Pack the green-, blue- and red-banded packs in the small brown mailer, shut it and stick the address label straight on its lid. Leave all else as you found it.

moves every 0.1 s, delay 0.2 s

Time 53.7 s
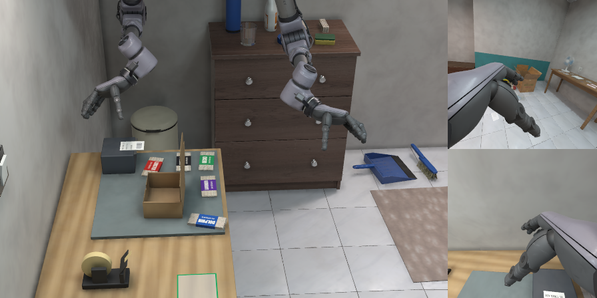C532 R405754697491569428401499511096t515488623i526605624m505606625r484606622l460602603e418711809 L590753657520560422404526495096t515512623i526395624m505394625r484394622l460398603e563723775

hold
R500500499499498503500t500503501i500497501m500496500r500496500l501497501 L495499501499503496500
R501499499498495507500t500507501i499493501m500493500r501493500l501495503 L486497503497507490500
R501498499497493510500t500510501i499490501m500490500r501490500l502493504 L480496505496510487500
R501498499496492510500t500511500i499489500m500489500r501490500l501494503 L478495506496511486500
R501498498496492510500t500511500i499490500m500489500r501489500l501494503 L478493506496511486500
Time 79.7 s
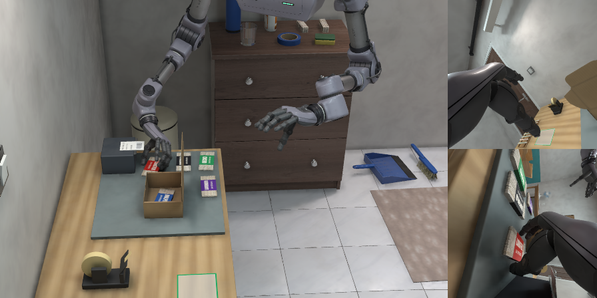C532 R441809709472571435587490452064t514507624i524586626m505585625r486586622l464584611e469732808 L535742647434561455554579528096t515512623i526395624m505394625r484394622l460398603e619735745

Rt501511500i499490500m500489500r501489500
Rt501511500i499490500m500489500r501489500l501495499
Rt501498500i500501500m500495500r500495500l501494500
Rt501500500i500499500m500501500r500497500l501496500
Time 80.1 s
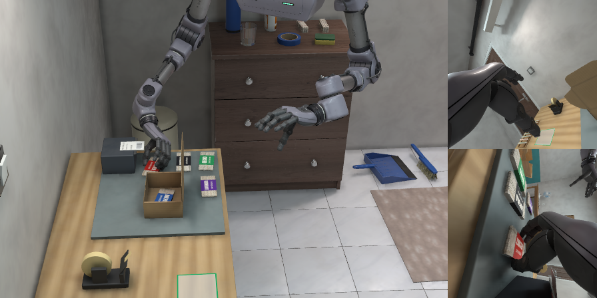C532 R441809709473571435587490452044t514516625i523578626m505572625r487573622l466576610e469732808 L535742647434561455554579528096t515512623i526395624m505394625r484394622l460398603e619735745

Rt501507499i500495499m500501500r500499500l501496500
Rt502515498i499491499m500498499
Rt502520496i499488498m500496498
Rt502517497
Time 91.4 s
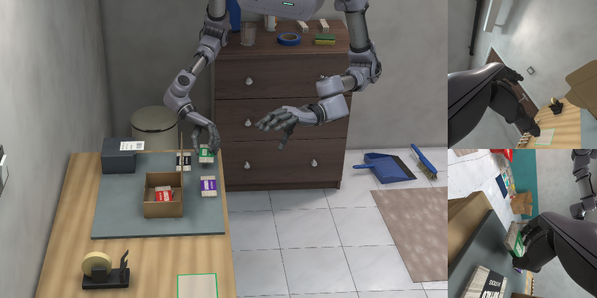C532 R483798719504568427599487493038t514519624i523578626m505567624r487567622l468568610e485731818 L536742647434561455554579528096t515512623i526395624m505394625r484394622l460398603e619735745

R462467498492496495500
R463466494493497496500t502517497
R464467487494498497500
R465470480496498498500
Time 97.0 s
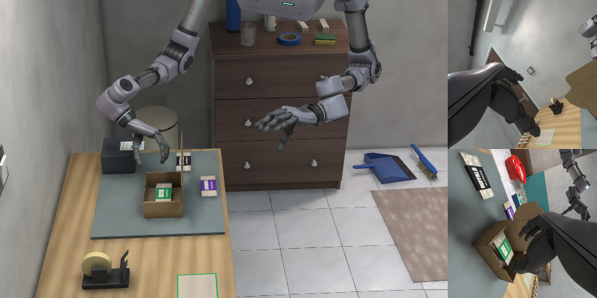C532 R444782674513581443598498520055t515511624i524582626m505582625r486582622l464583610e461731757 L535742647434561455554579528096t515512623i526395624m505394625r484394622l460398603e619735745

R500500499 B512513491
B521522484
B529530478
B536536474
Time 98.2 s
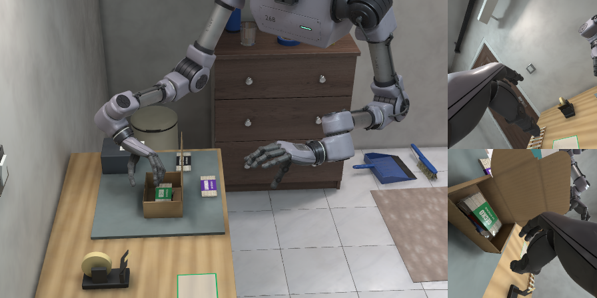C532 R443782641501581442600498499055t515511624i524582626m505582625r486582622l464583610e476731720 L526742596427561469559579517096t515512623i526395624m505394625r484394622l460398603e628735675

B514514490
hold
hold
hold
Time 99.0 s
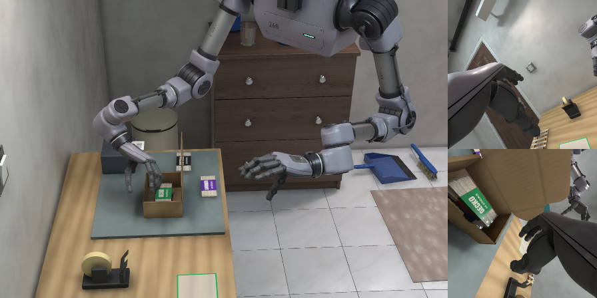C532 R442782636499581442600498496055t515511624i524582626m505582625r486582622l464583610e478731713 L524742588426561472559579515096t515512623i526395624m505394625r484394622l460398603e628735664

R499508514505495501500t500504500i500497499m500497500r500496500l500498500
R498516529510490501500t500508500i499494499m500493500r501493500l501495500
R497519535512488501500t500511500i499491500m500490500r501490500l502492500
R496518533512488502500t500511500i499490500m500489500r501489500l502490500
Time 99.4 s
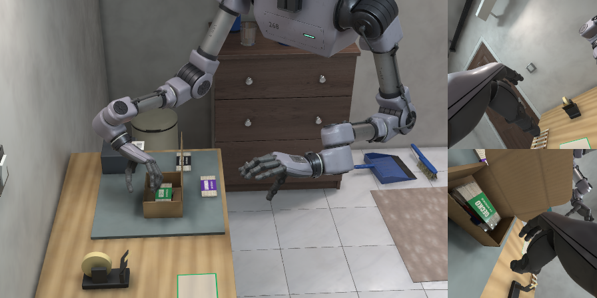C532 R441785642502585448600499503049t515514624i523579625m505579625r486579622l465581610e477731713 L524742588426561472559579515096t515512623i526395624m505394625r484394622l460398603e628735664

R498511520508492501500t500510500i499489500m500490500r500494500l502490500
Rt500503500i500498500m500499500r500495500
Rt500498500i500499500m500499500r500498500l500500499
Rt501500500i500498500m500498500r500497500l500499500
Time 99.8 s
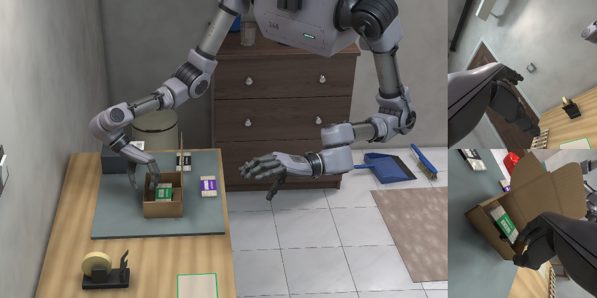C532 R441791652507591458599500515027t515526624i522568625m505567625r487569622l467569610e476730712 L524742588426561472559579515096t515512623i526395624m505394625r484394622l460398603e628735664

Rt500501500i500499500m500499500l500498500
Rt501509498i500496499m500498499
Rt500501500i500499500m500499500l500499500
R500505500t500502500i500498500l500499500
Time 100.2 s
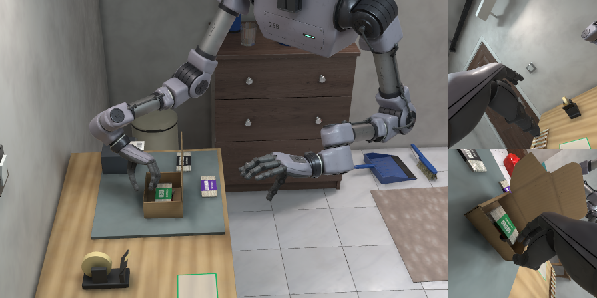C532 R441791652507591458599500515025t515527624i522567625m505567625r488566622l468567610e476730712 L524742588426561472559579515096t515512623i526395624m505394625r484394622l460398603e628735664

R500512499t500503500i500498500m500499500
R500515498t500500501i500499500
R500515499t500503500i500498500m500499500
R500515500t499498500i500501500
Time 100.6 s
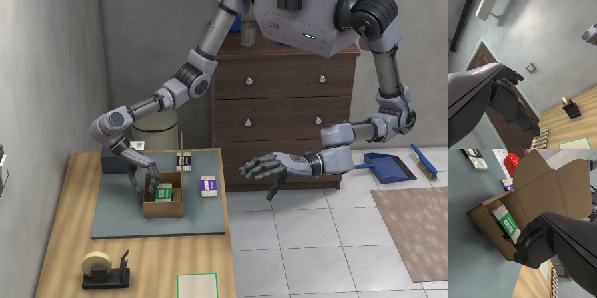C532 R441795651507591458599499515020t516530624i522565625m505566625r488566622l468567610e475729710 L524742588426561472559579515096t515512623i526395624m505394625r484394622l460398603e628735664

R500516500
R500511500t500498500
R500504500
hold
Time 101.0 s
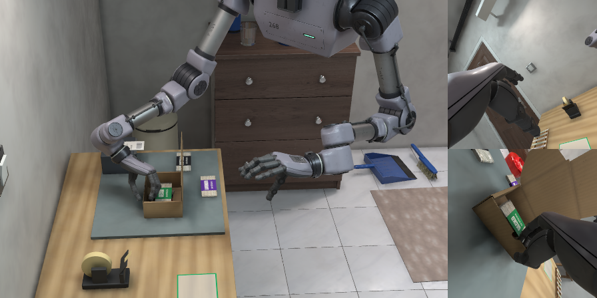C532 R441801651507591458599499515022t515528624i522565625m505565625r488566622l468567610e475728707 L524742588426561472559579515096t515512623i526395624m505394625r484394622l460398603e628735664

hold
Ri500501500r500499500l500499500
Rt500503500i500497500m500496500r500495500l501496500
Rt500505500i500496500m500495500r501494500l501494500
Rm500495500r501494500l501494500
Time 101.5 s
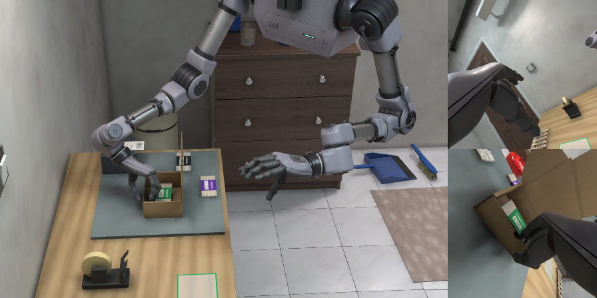C532 R441801651507591458599500515021t515528624i522566625m505564625r488565622l468565610e475728707 L524742588426561472559579515096t515512623i526395624m505394625r484394622l460398603e628735664

Rt500504500i500496500m500495500r501494500l501494500
Rt500504500i500496500m500495500r501494500l501494500
Rt500504500i500496500m500495500r501494500l501494500
Rt500504500i500496500m500495500r501494499l501494500
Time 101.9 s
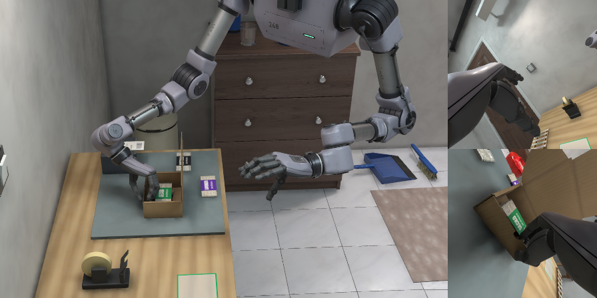C532 R441801651507591458599500515010t515534624i522560625m505558625r488557622l470558610e475728707 L524742588426561472559579515096t515512623i526395624m505394625r484394622l460398603e628735664

Rt500504500i500496500m500495500
Rt500504500i500496500m500496500
Rt500499500i500496500r500499500
Rt500499500i500495500m500499500
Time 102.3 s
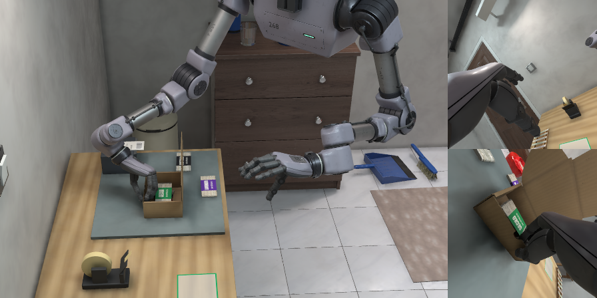C532 R441801651506591458599500515001t515538625i521556625m505552626r489551621l471552610e475728707 L524742588426561472559579515096t515512623i526395624m505394625r484394622l460398603e628735664

Rt500504499i500499500m500498499r500498500l500499500
Rt501511497i500497498m500497498r500497500l501497500
Rt501516495i500495497m500496498
Rt502516494i499494497m500495498r500498499
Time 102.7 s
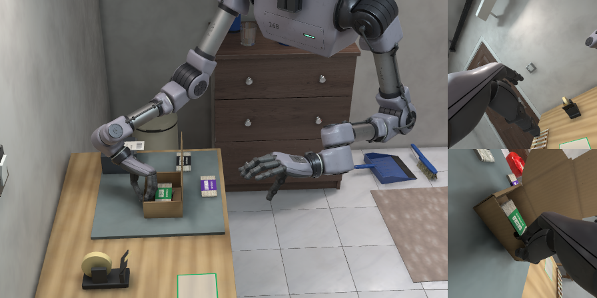C532 R441801651506591458599500515000t515538624i521553625m505551625r489550622l471551610e475728707 L524742588426561472559579515096t515512623i526395624m505394625r484394622l460398603e628735664

R499500503500505500500r500497498
R498500509500512500500m500494497r500496498
R497500514500517500500i499493497r500497499
R496499514500519500500t501514495r500498499
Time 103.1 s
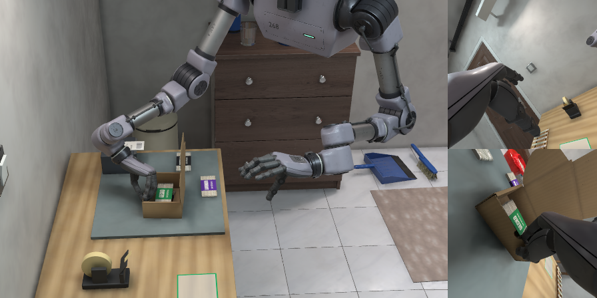C532 R440801653503591458600500506000t515540624i521553625m505551626r489549621l472549610e476730711 L524742588426561472559579515096t515512623i526395624m505394625r484394622l460398603e628735664

R497499513500519500500
R498500513499519500500
R499500514499518500500
R499500515500519500500
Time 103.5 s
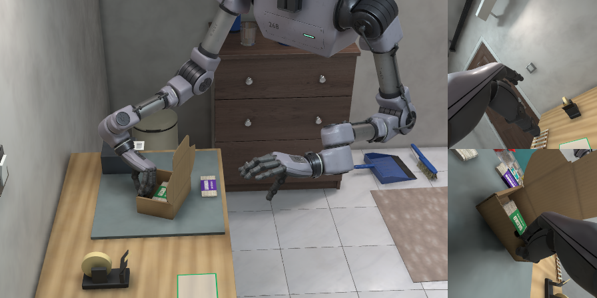C532 R438801659491591459598500478000t515540624i521553624m505551625r489549621l472549610e479733726 L524742588426561472559579515096t515512623i526395624m505394625r484394622l460398603e628735664

R500500514500519500500
R501500513499519500500
R502500514499518500500
R502500514500518500500
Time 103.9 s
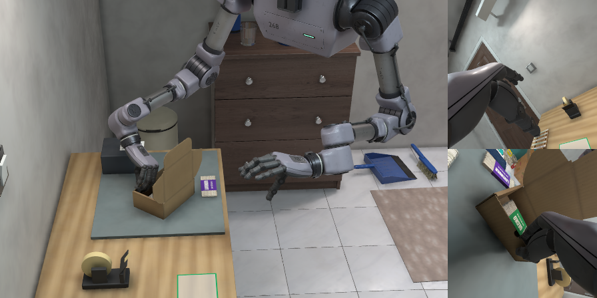C532 R438801665480591463587500451000t515540624i521553624m505551625r489549621l472549610e484734741 L524742588426561472559579515096t515512623i526395624m505394625r484394622l460398603e628735664

R503500514500519500500
R504500513500519500500
R505500512499518501500
R505500512499518501500
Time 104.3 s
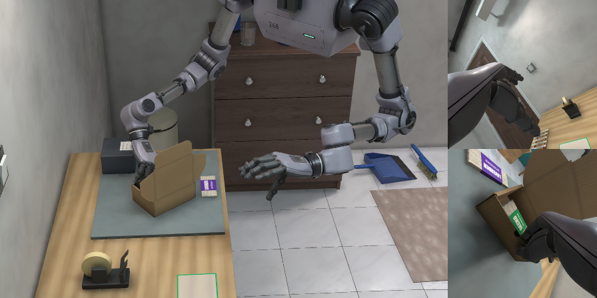C532 R438801671471591470573500431000t515540624i521553624m505551625r489549621l472549610e489733750 L524742588426561472559579515096t515512623i526395624m505394625r484394622l460398603e628735664

R506500512500518500500
R506500511500518500500i500494498
R507500510500519500500
R508500511500519500500
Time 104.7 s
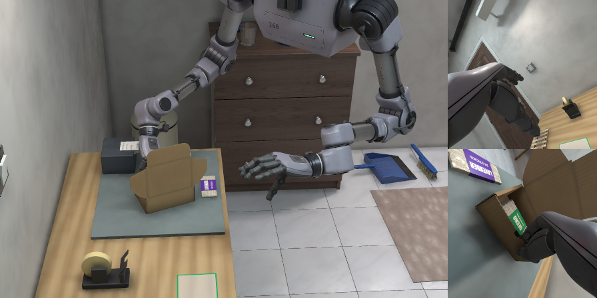C532 R441801677463591480548500412000t515540624i521553624m505551625r489550621l472549610e499732761 L524742588426561472559579515096t515512623i526395624m505394625r484394622l460398603e628735664

R508500510500519501500
R508500509500519501500
R509500508500519500500
R510500508500519500500
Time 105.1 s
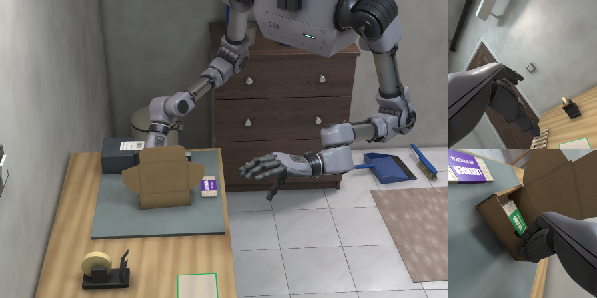C532 R444801682459591491521500402000t515540624i521553625m505551625r489550621l472549610e512732763 L524742588426561472559579515096t515512623i526395624m505394625r484394622l460398603e628735664

R510500507500518501500
R510500507500518501500
R510500506500519500500
R510500505500519500500
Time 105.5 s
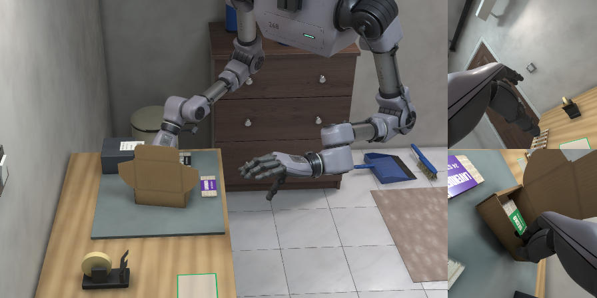C532 R448801686458591503494500400000t515540624i521553625m505551625r489550621l472549610e525733760 L524742588426561472559579515096t515512623i526395624m505394625r484394622l460398603e628735664

R510500504500518500500
R510500504500519501500
R510500503500519501500
R511500502500519500500
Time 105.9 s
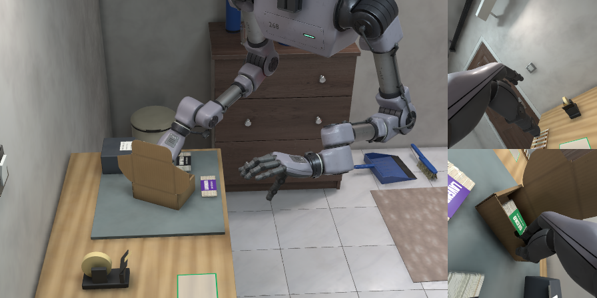C532 R453801689461591514466500406000t515540624i521553625m505551625r489550621l472549610e536733755 L524742588426561472559579515096t515512623i526395624m505394625r484394622l460398603e628735664

R507499501500514500500
hold
hold
hold
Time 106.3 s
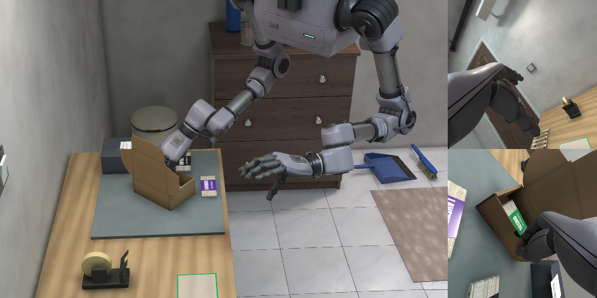C532 R456801689464591521448500414000t515540624i521553625m505551625r489550621l472549610e542732750 L524742588426561472559579515096t515512623i526395624m505394625r484394622l460398603e628735664

R500500500
hold
R500500501t502515495i500495498r500497498
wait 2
Rt502514495r500498499
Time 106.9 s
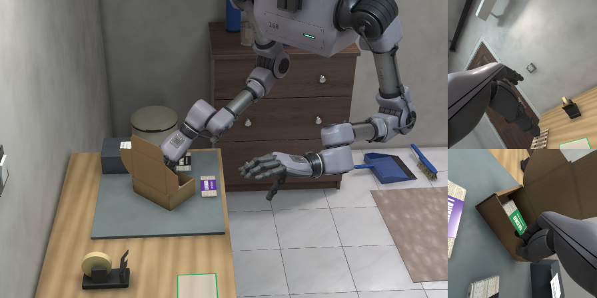C532 R456801690464591521448500414000t515540624i521553625m505551625r489549621l472549610e542732750 L524742588426561472559579515096t515512623i526395624m505394625r484394622l460398603e628735664

Rt501507498i500497499m500497499r500499500
Rt500499500i500499500m500499500r500499500
Ri500501500m500501500r500501500l500501500
Rt500499500
R500500501i500501500m500501500r500502500l500502500
Rt500499500i500502500m500502500r500502500l499502500
Rt500495500i501505500m500506500r499506500l499506500
Rt500493499i501508500m500509499r499511500l498509500
Ri501506500r499508500l498511500
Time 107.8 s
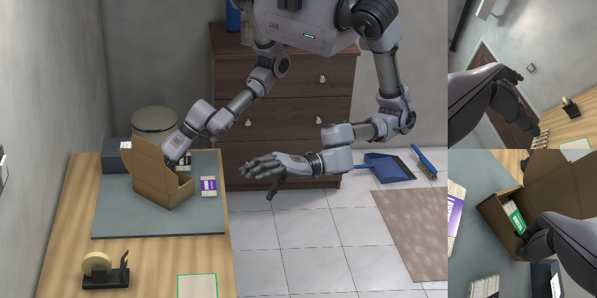C532 R456801690464591521448500414002t515537625i521555625m505553626r489552621l471551610e542732750 L524742588426561472559579515096t515512623i526395624m505394625r484394622l460398603e628735664

Rt500497500m500505500r499506500
Rl499505500
hold
hold
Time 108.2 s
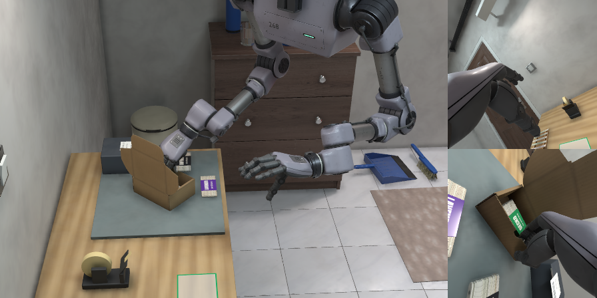C532 R456801690464591521448500414016t515531624i522562625m505562625r488562621l469562610e542732750 L524742588426561472559579515096t515512623i526395624m505394625r484394622l460398603e628735664

R500481500t500498500i500502500m500502500r500503501l499502500 L488504495501502498500
R500461499t500495500i501506500m500505500r499506501l499506500 L475508489502505497500
R499449496496498498500t500492500i501509501m500509500r499509500l498508500 L468508486502506496500
R500447492492496495500t500490500i501511501m500511500r499510500l498509500 L470508487502505496500
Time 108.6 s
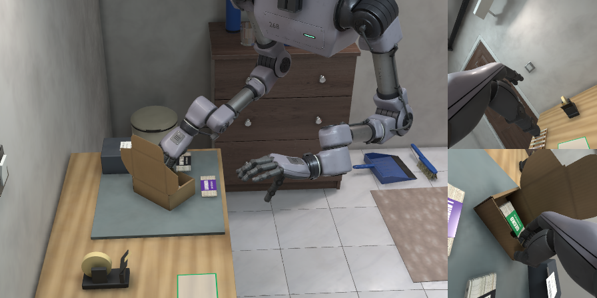C532 R456795690464591521448500414018t515530624i522563625m505563625r488564622l468564610e543732751 L521744587426562474561578514096t515512623i526395624m505394625r484394622l460398603e626736663

R501446490490494495500t500489500i501511500m500511500r499510500l498511500 L470509488503505495500
R501447485489493495500m500508500r499508500 L470508488503505495500
R501449478488492494500t500495500 L470507487502505495500
R501452473487491493500 L470508488502505495500
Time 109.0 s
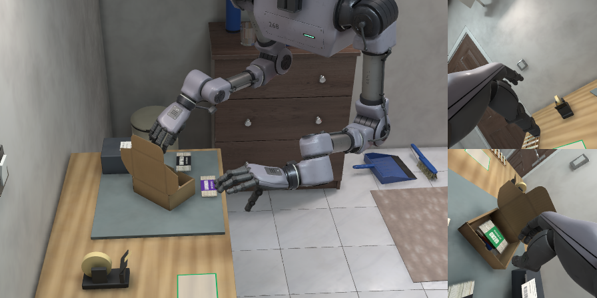C532 R457770685469595506455491411044t515518625i523577625m505577625r487577622l466578610e543731754 L506748581429568484567573512096t515512623i526395624m505394625r484394622l460398603e605740654

R499458467487490492500 L470508488502505495500
R497463461488490491500 L473507488502505496500
R498468456490489490500 L483504492502503497500
R500472457492488489500
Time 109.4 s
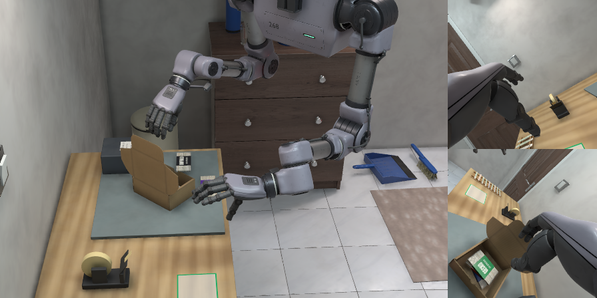C532 R457751670480597485467479408048t515516625i523578625m505579625r486579622l465579610e529735751 L493752576433573492573568508096t515512623i526395624m505394625r484394622l460398603e590739645

R500484474496492493500
R499494491
R500500499 L501500501
hold
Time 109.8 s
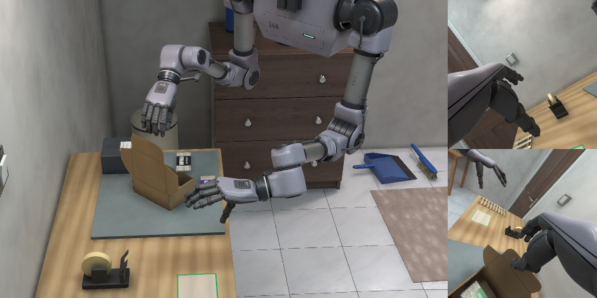C532 R458743658492597477475475406048t515516625i523578625m505579625r486579622l465579610e517739743 L491752575434575493574567508096t515512623i526395624m505394625r484394622l460398603e588739644

hold
hold
R500501499
hold
hold
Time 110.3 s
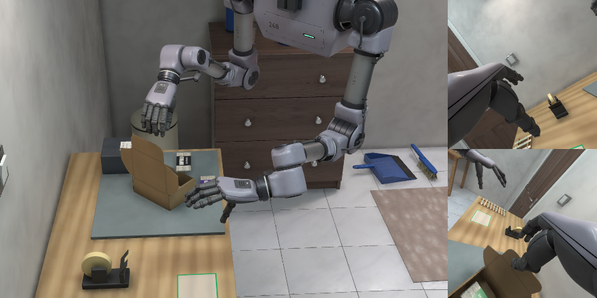C532 R458743658492597476475475406048t515516625i523578625m505579625r486579622l465579610e517739743 L491752575434575493574567508096t515512623i526395624m505394625r484394622l460398603e588739644

hold
B499499500
B496495500
B492487501
B486478501
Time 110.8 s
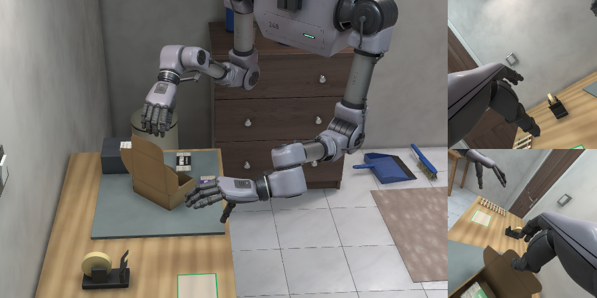C532 R458744658492597476475475406048t515516625i523578625m505579625r486579622l465579610e517739744 L491752576434575493574567508096t515512623i526395624m505394625r484394622l460398603e588739645

B479469501
B474461501
B470454502
B467449502
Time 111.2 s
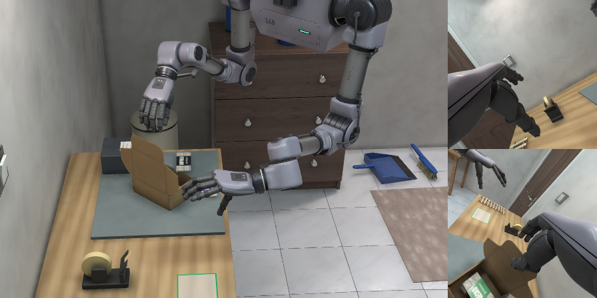C532 R454744670492597476475475406048t515516625i523578625m505579625r486579622l465579610e512739758 L488752587434575493574567508096t515512623i526395624m505394625r484394622l460398603e584739659

B465447502
B464445502
B464445502
B464446501
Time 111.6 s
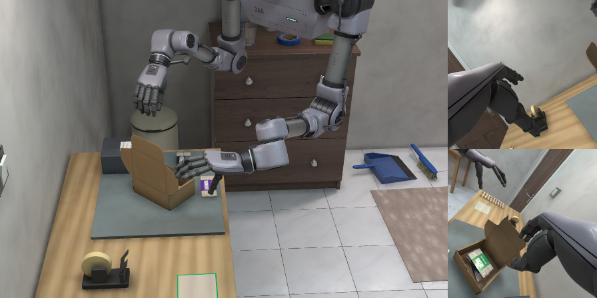C532 R446744695492597476476475406048t515516625i523578625m505579625r486579622l465579610e504739783 L481752613434575492574567509096t515512623i526395624m505394625r484394622l460398603e576739685

B466449501
B470454502
B475462502
B479469501
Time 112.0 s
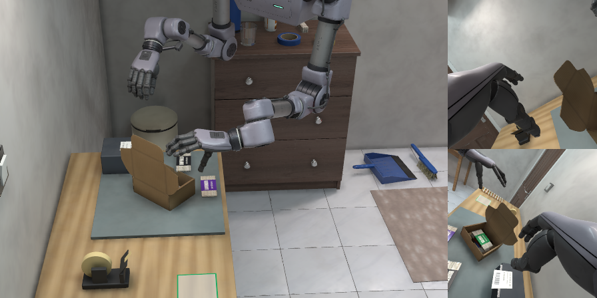C532 R439744718492597476476475406048t515516625i523578625m505579625r486579622l465579610e497739804 L474752636434575492574567509096t515512623i526395624m505394625r484394622l460398603e570739706

B484477501
B491485500
B496493500
hold
